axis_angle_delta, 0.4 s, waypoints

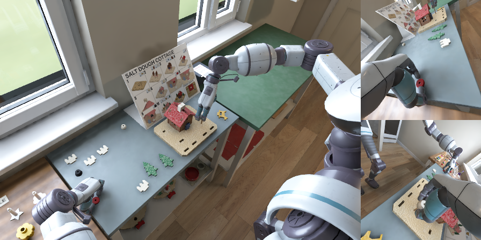R 640 -143 86, 2 0 -100, -26 96 0, 29, tips 21 33 153, 30 81 155, 6 84 154. L 680 469 -1, 0 -1 -100, -50 87 -1, 15, tips 24 -33 133, 26 -83 135, 9 -54 93. Base. Camera 226 533 926, 42 -50 -75, -72 -69 6

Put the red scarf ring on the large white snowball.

right position: 0.0 0.0 -3.5; rotation: -0.80 0.59 -0.12 0.1; gripper: 1.5; thumb: 0.1 0.5 -0.1; index: 0.0 -0.4 -0.1; middle: 0.0 -0.3 -0.1
left position: 0.0 0.0 -0.2; rotation: 0.95 0.30 -0.10 0.8; gripper: 1.0; thumb: 0.0 -0.2 0.0; index: 0.0 0.6 0.1; middle: 0.0 0.0 0.0
base: 0.0 0.0 0.0
